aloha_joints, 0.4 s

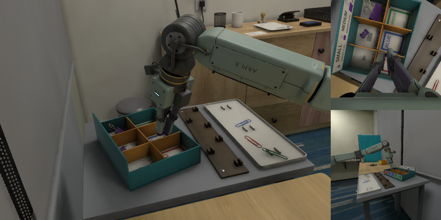R joints -35 97 75 76 79 88 20, 850 -108 95, 14 -31 -94, -90 -44 1, 6. Torso joints 490. Base. Camera 991 464 441, -23 -86 -46, -96 28 -5
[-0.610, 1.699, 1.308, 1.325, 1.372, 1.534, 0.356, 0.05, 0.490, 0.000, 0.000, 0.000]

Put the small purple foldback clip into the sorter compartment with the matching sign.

[-0.545, 1.693, 1.374, 1.085, 1.450, 1.471, 0.290, 0.00, 0.490, 0.000, 0.000, 0.000]
